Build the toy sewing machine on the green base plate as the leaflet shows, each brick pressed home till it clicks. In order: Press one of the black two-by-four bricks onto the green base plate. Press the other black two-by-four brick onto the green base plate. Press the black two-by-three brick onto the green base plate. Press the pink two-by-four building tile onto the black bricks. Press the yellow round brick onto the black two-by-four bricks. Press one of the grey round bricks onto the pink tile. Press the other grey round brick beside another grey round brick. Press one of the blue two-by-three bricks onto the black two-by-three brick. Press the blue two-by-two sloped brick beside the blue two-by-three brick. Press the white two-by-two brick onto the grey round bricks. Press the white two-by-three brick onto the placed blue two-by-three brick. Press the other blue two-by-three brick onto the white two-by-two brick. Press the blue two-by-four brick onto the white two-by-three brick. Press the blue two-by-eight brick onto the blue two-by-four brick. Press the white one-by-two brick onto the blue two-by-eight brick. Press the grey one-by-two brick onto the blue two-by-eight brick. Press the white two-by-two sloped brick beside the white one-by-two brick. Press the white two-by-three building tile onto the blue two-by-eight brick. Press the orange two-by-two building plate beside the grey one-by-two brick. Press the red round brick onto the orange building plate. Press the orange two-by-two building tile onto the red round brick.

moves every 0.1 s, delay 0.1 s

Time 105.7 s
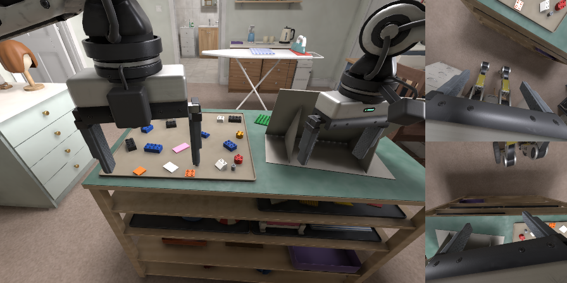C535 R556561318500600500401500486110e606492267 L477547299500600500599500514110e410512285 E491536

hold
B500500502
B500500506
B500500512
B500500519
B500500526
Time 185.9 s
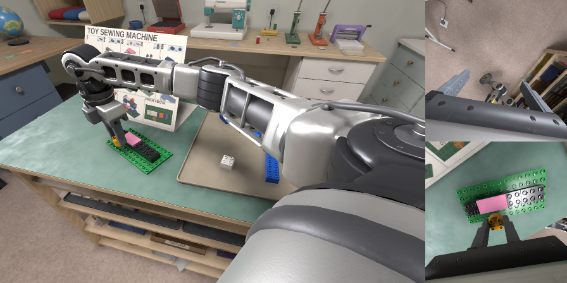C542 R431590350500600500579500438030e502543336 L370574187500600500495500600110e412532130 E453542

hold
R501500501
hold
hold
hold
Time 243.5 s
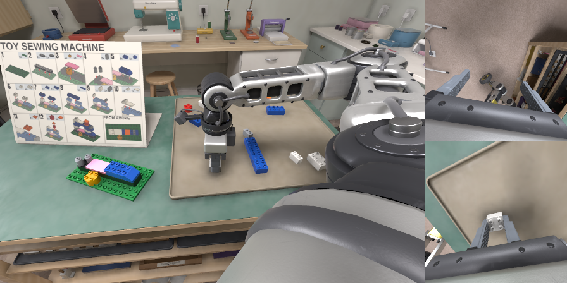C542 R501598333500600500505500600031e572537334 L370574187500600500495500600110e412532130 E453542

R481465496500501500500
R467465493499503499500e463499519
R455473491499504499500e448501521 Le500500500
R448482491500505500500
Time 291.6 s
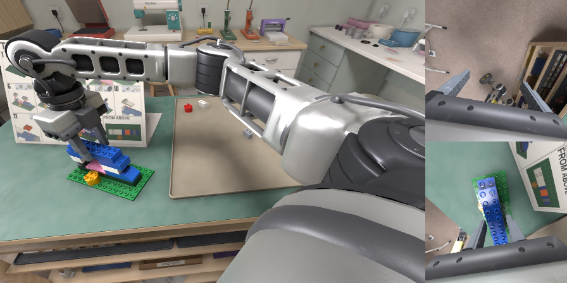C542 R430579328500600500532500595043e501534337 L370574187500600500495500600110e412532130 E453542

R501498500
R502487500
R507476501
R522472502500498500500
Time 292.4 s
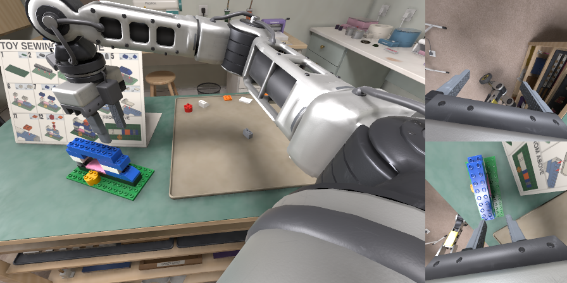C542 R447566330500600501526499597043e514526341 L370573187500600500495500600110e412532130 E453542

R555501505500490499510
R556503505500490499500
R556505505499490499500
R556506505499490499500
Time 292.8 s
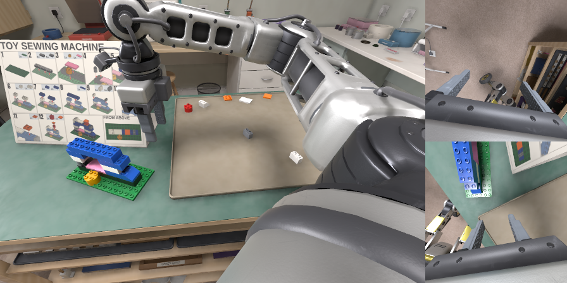C542 R470567332500600501512499599053e536527344 L370573187500600500495500600110e412532130 E453542

R555506505500490500500
R555507505500490500500
R555508505499490499500
R554510505499490499500
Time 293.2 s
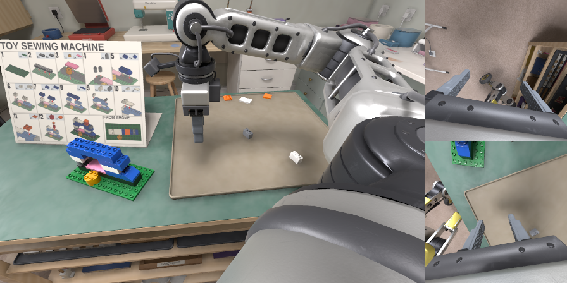C542 R494569334499600500497500600053e561530339 L370573187500600500495500600110e412532130 E453542

R554511505500490499500
R554511506500490499500
R553511506500491500500
R553513505500491500500e543501454
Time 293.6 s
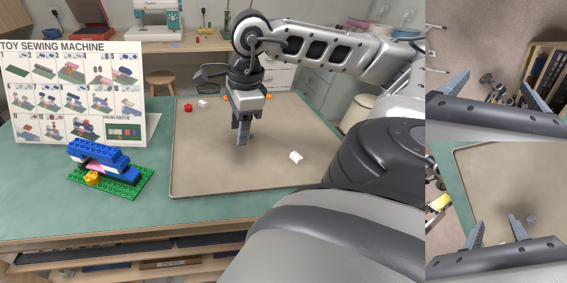C542 R517574336500600500482500598053e584530325 L370573187500600500495500600110e412532130 E453542

R553514505500490499500e537502452
R552515505500490499500e531501452
R552516505500490500500e525500452
R550518505500490500500
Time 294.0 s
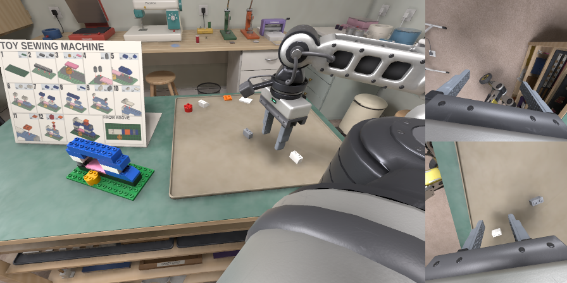C542 R539580338500600500469500595053e600530304 L370573187500600500495500600110e412532130 E453542

R546520505500490500500
R533522503500492499500
R519520501500495499500
R507513501
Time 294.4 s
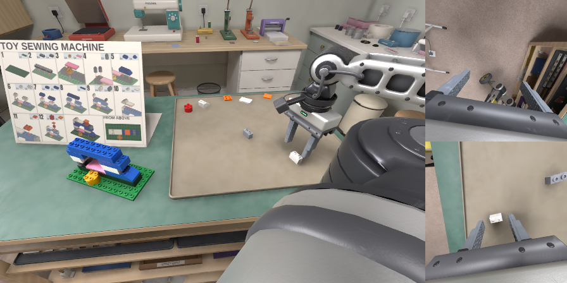C542 R556589339500600500457500590053e606530288 L370573187500600500495500600110e412532130 E453542

R502506501
hold
hold
hold
R500506500
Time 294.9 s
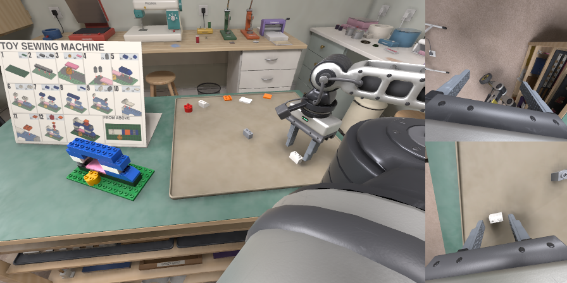C542 R557592339500600500456500590053e607529287 L370573187500600500495500600110e412532130 E453542

R500512500500501500500e500503501
R500514500e501504500
R500513500
R500509500
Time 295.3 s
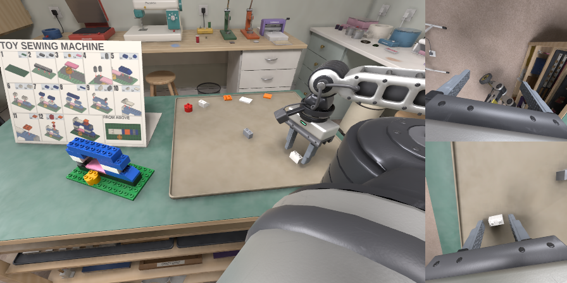C542 R557595339500600500457500590053e606530288 L370573187500600500495500600110e412532130 E453542

R500505500
hold
hold
R500500500500501500460
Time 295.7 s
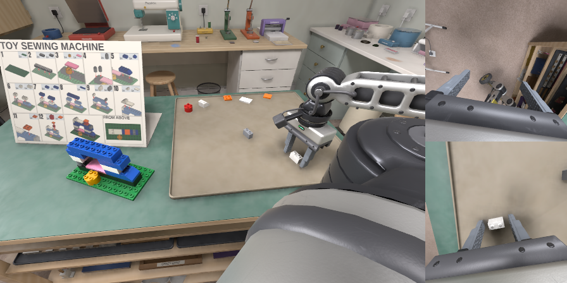C542 R557598339500600500457500590053e606530288 L370573187500600500495500600110e412532130 E453542

R500500500500501500460
R500500500500500500460
R500500500500500500490
R500500500500500500490
R500500500500500500490
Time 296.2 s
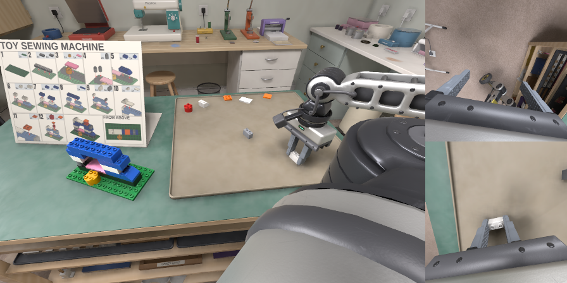C542 R557598339500600500458500591031e606530288 L370573187500600500495500600110e412532130 E453542

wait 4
R498486500
R493473500
R479466498500501500500
R464467496500503500500e492504526
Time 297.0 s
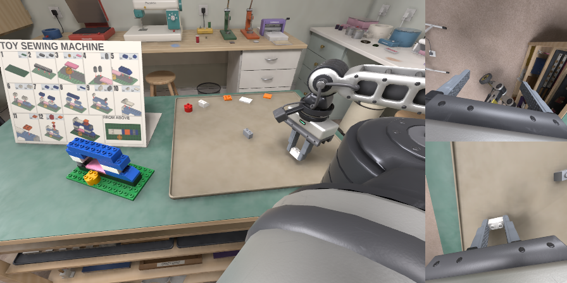C542 R556592339500600500458500591031e606529288 L370573187500600500495500600110e412532130 E453542

R454473495500506500500
R448481495500508500500
R445487494499508500500
R444489495500508500500
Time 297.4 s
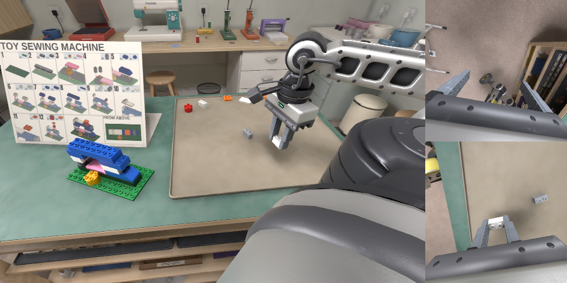C542 R538581338500600500465500594031e601530303 L370574187500600500495500600110e412532130 E453542

R444490495500509501500
R444490495500509501500
R444489495500509500500
R444490495500509500500
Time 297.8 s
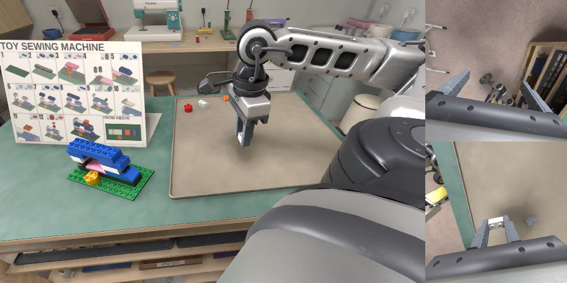C542 R514576336500600500477500597031e584531325 L370574187500600500495500600110e412532130 E453542

R444490495500509501500
R444490496500509501500e443496525
R444491496500509500500e442495521
R444491497500509500500e443495515
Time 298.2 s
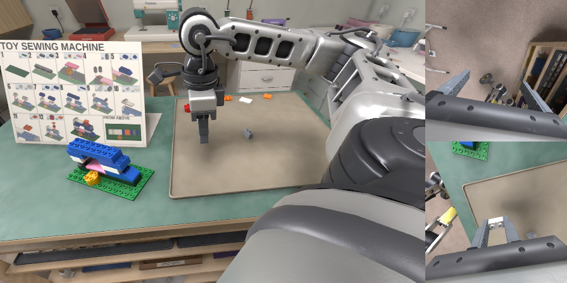C542 R490572334500600500490500600031e560530340 L370573187500600500495500600110e412532130 E453542

R444492497500509501500e444495509
R444492497501509501500e445493504
R443492498501508501500
R443492499501508501500
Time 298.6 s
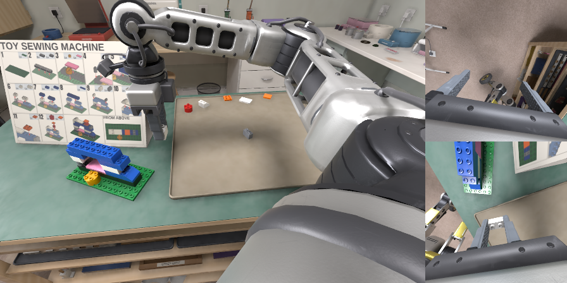C542 R466568332501600499504501600031e535527344 L370573187500600500495500600110e412532130 E453542

R443495500500509501500
R443495501500509501500
R443497503501509500500
R444498504501508501500
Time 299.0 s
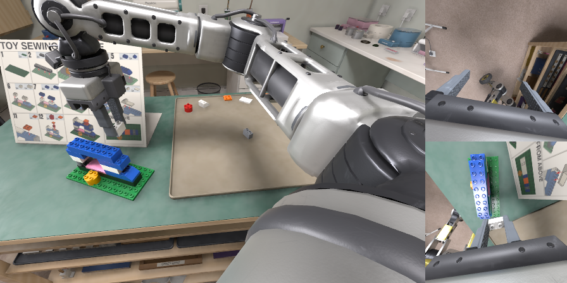C542 R442565332501600499517501599031e511525341 L370573187500600500495500600110e412532130 E453542

R446501505501508501500
R448504506501508501500
R458509505501506501500
R470514505501504501500
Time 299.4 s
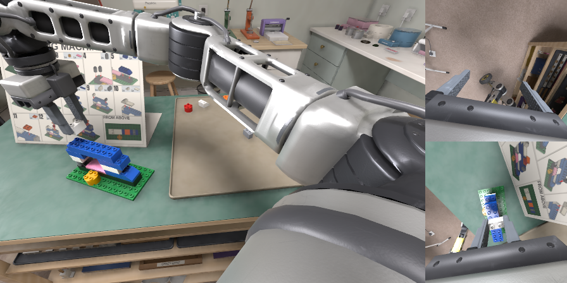C542 R418565334501600499529501596031e489523328 L370573187500600500495500600110e412532130 E453542

R484515505
R495512503
R500507502
R500503501500501500500
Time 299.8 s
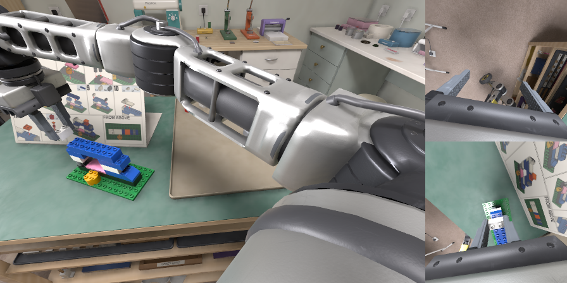C542 R410571335500600500532500595031e480525321 L370573187500600500495500600110e412532130 E453542

R500501501
R500501500500500500500
hold
hold
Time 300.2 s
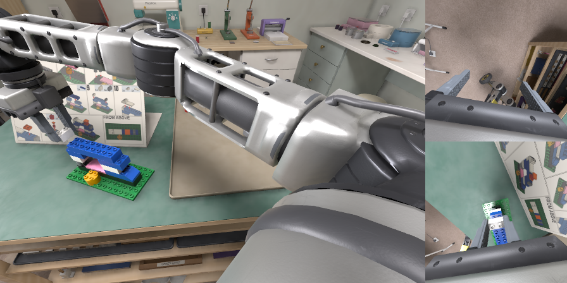C542 R410572335500600500533500594031e480525321 L370573187500600500495500600110e412532130 E453542

hold
R501502500
R502505499
R501508499
R501510500
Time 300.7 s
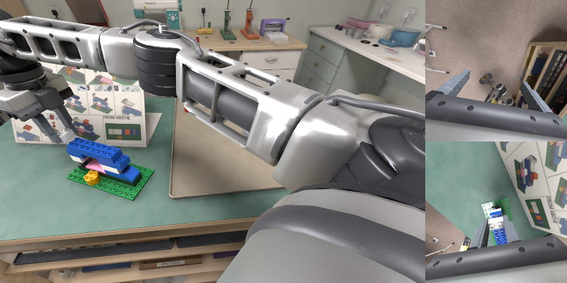C542 R410573335500600500533500594031e481526322 L370573187500600500495500600110e412532130 E453542

R500509500
R501507500
R500505499
R500505500
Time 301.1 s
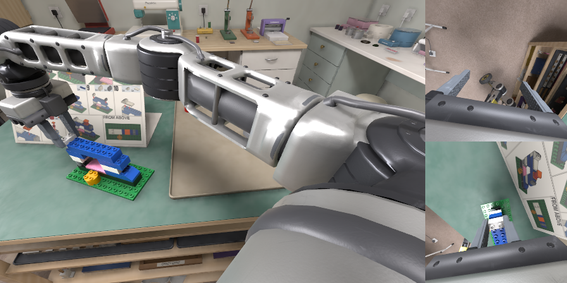C542 R411576335500600500533500594031e482528323 L370573187500600500495500600110e412532130 E453542

R500505500
R500506500
R500506500
R500506500
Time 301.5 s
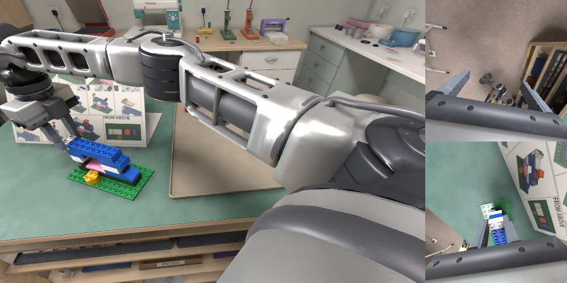C542 R411578335500600500533500594031e482529323 L369573187500600500495500600110e412532131 E453542

R500506500
R500507500
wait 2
R500504500
R500501500500500500514
R500500500500500500512
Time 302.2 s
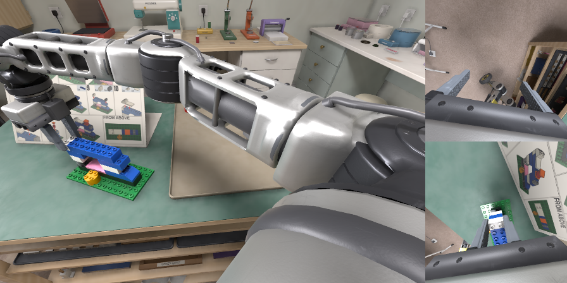C542 R411578335500600500533500594031e481529323 L370573187500600500495500600110e412532131 E453542

hold
hold
R500498500
R502487499
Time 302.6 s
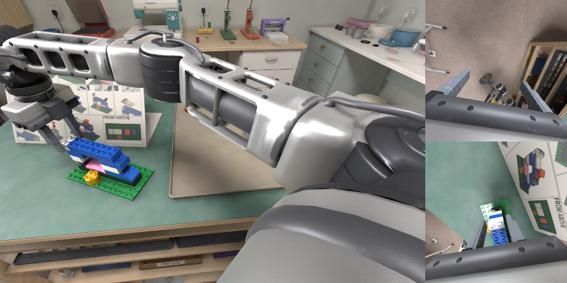C542 R411578335500600500533500594043e482529323 L370573187500600500495500600110e412532130 E453542

R506475499
R521470497500498500500
R537474495500496500500
R549483494500494500500
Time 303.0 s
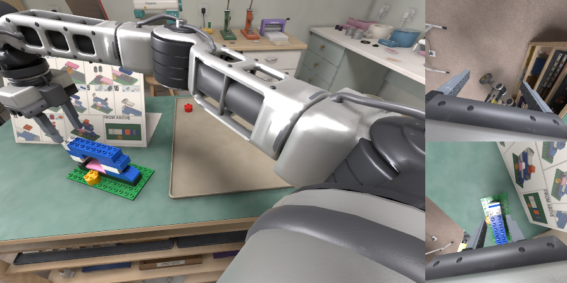C542 R417569334500600500531500595043e486525326 L370573187500600500495500600110e412532131 E453542

R554492493499491499500
R556499494499489499500
R556502495499489499510
R556503498500490499500
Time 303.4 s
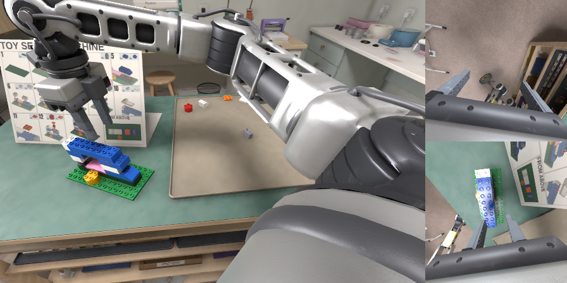C542 R439565331499600500518500598045e507525339 L370573187500600500495500600110e412532130 E453542

R556504501500489499500
R556506504499489499500
R555507508499489499500
R554508511499489499500
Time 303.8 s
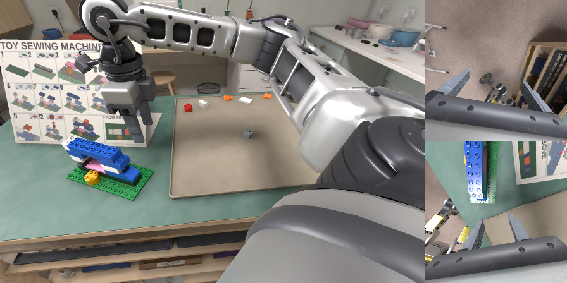C542 R463567331500600500503500600053e529527344 L370573187500600500495500600110e412532130 E453542

R554509514499489500500
R553510517500490500500
R551511520500490499500
R548512523500489499500
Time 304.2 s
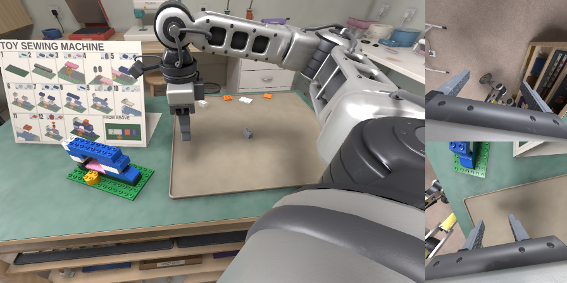C542 R485571338499600500487499599053e554530342 L370573187500600500495500600110e412532130 E453542

R547513526500489499500
R546513528500490499500
R544514530500490500500
R542515532500489500500
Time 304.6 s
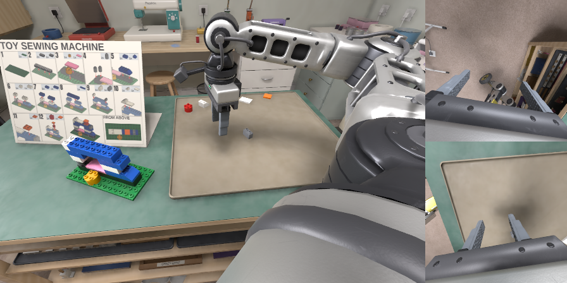C542 R505577349500600500472500596053e573531333 L370573187500600500495500600110e412532130 E453542

R541516533500489500500
R539519533500490499500
R536521530500490499500
R526522522500492500500
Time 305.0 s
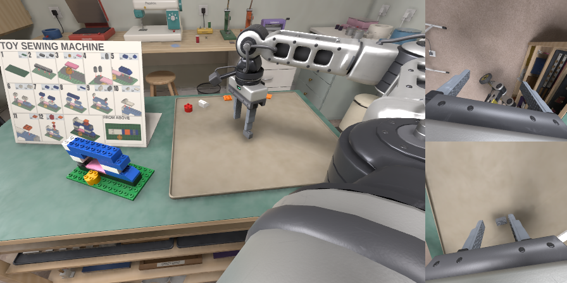C542 R523584363500600499458501591053e583531326 L370573187500600500495500600110e412532130 E453542

R515520513501494500500
R505513505
R501506501
hold
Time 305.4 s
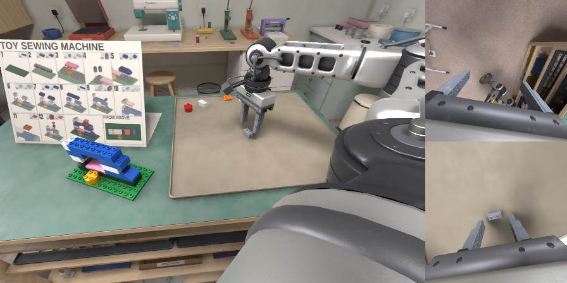C542 R528591367500600500451500587053e586531324 L370573187500600500495500600110e412532130 E453542

hold
hold
R500506499
R501512498500501500500
R501515499
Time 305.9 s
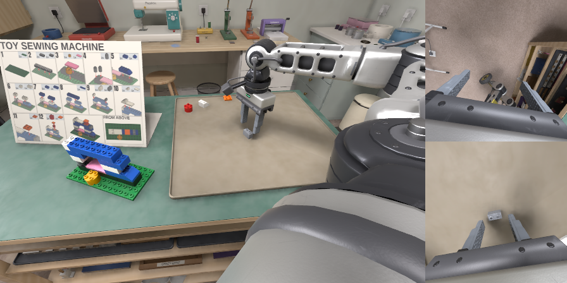C542 R528592367500600500451500587053e586531324 L370573187500600500495500600110e412532130 E453542

R500514500
R500509500
R500504500
hold
